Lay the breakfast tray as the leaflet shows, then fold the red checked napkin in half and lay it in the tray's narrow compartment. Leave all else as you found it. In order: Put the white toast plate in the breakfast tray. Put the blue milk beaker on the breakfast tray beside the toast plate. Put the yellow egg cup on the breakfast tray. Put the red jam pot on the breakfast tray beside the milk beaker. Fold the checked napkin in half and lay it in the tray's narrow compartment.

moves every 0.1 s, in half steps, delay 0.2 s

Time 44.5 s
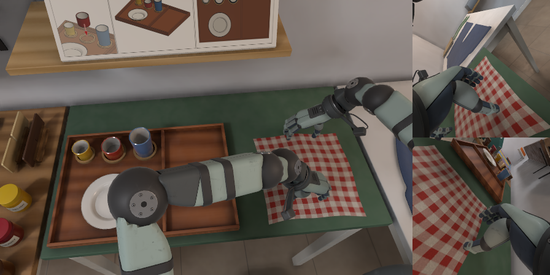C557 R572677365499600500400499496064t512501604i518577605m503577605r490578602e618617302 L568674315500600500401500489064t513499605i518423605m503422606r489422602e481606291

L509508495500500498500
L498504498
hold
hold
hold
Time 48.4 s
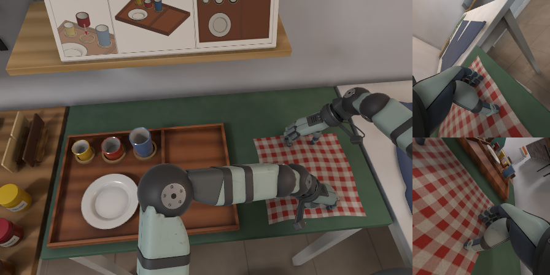C557 R573685364500600500400500496058t512502605i518572606m503574605r490570602e620621303 L572686315500600500401500488064t513500604i518424605m503423605r489422602e485611295

R490502497t502526496i500487498m500491499r500495500 L506504501t500494500i500506500m500505500r500505500
R488502497t502522495i500487498m500489499r500492500 L504504500t500494500i500506500m500505500r500505500
R490502497t501515495i500488497m500488498r500490500 L504504500t500493500i500505500m500505500r500505500
R492500497500502500500t500510497i500489498m500490499r500489500 L506504501i500505500m500505500r500505500
R492500497t500507498i500492498m500492499r500490500 L506504501t500493500i500505500m500505500r500505500
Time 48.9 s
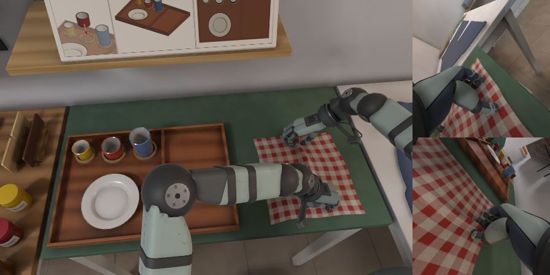C557 R571686364500600500400500496012t514533601i517555604m503560604r490564602e620621304 L574686315500600500401500489053t513496604i518432605m503430605r490431602e487612295

R492498497i500494499m500494500r500493500 L504504500i500505500m500504500r500505500
R492498497t500506498i500493498m500494500r500494500 L504504500t500494500i499504500m500504500r500505500
R492498497t500507498i500492498r500495500 L506504501t500494500i499504500m500504500r500505500
R490500497t500508497i500491497m500496499r500495500 L506504501t500494500i499504500m500504500r500505500
R492500497t501509496i499490497m500496499 L506504501i500504500m500504500r500505500
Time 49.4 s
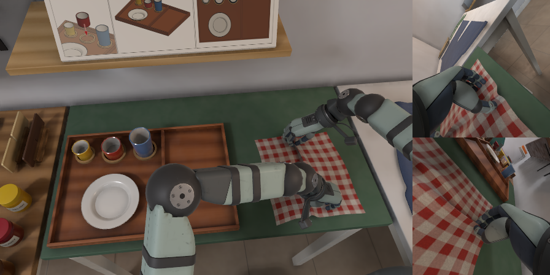C557 R569686364500600500400500497000t514537600i517549603m503550603r490552602e619621304 L576686315500600500401500489042t512492604i518438605m503436605r490437602e488612295

R492500497t501510496i499489497m500496499r500497500 L506504501t501494500i500503500m500504500r500505500
R492500497 L504504500t501494500i500503500m500504500r500505500
R490500499t501512495m500496499r500498500 L504504498i500503500m500504500r500505500
R490502499i499488495r500497500 L506504499t500493500m500504500r500505500
R490502499t501513494m500496499 L506504499t501498500i500503500m500504500r500505500
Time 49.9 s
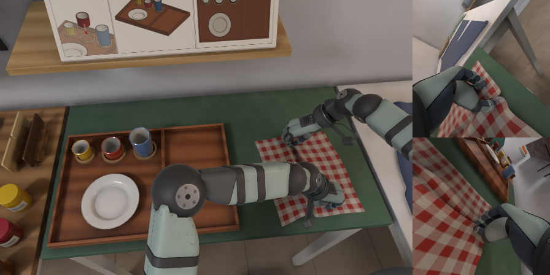C557 R568685364500600500400500497000t514537601i517548604m503546603r490546603e619621304 L578686316500600500401500488034t512490604i518445605m503442605r490445602e490612295

R492502497t501514494 L508504499m500504501r500506500
R492502497 L508504499i500502501m500504501r500506500
R490502499 L506504499i500502501m500504500r500506500
R490502499i501487495m501496498r500499500 L506504499i500502501m500504500r500506500
L502504498t500496500i500503500m500504500r500506500
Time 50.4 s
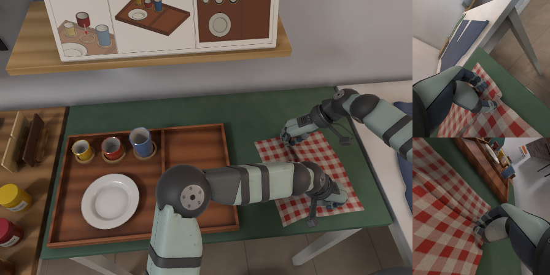C557 R566685364500600500400500497000t513537601i516548605m503545604r490543603e618621304 L579686316499600500401500488029t512492604i518450605m504450605r489453603e492612295

Li500503500m500504500r500505499
R500502498 L496504498i500504500m500504500
Rt501514494 Lm500505500
R502502498 L494504497i500505500
Li500506499m500505500
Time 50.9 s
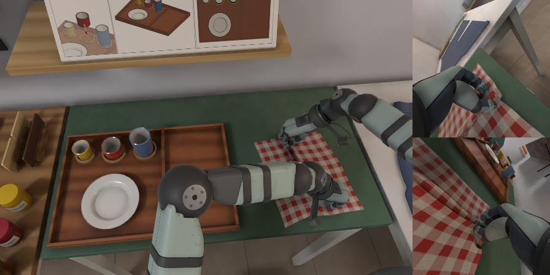C557 R565685364499600500400499497000t514537601i519547605m504544604r490542603e618621305 L580686316500600500401500488023t512491604i518454605m504455605r489461602e493612295

R502502498i497487495 L492506497t501490500i500504499m500501500
R504502498m500495499r500499500 Lt501480497i499509496m500503498
R504502498t502514493m500495498 L494504497t502471493i498513494m501506496
Rt502515493i499486494 L496504498t503470491i499512494m501508496
R504502500m500495498
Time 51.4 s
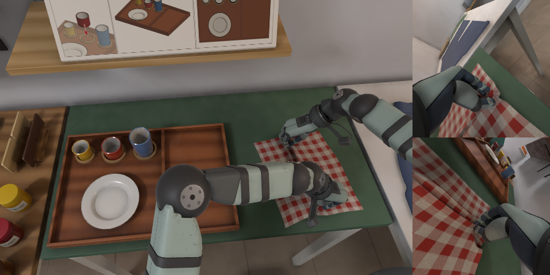C557 R565685364500600500400500497000t513538602i518547605m504545604r490542603e618621304 L579686316500600500401500488011t512484605i517462604m504461605r489462602e492612295

L496502498t503477492i498508495m500505498
R504498498r500499500 L496498498t503477492i499510494
R504490498i499485494m501495498 L498492498
R506480499t502516493 L494480495
R508468499 L488468495i498512494e484492496
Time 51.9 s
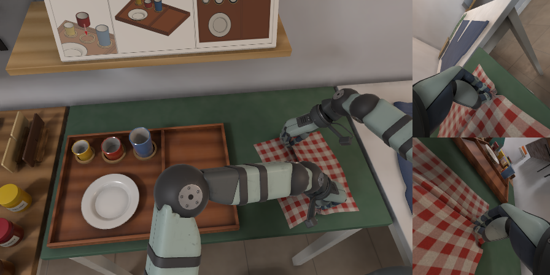C557 R566685364500600500400500497000t513538602i518547605m503544604r490541603e618620304 L579686316500600500401500489000t513473603i517463603m504464604r489462602e491612295

R510460499m501494497r500499500 L485462494
R510462499t502516492 L486462495
R506476499 L492476497t503478492
hold
R498498498 L498498498
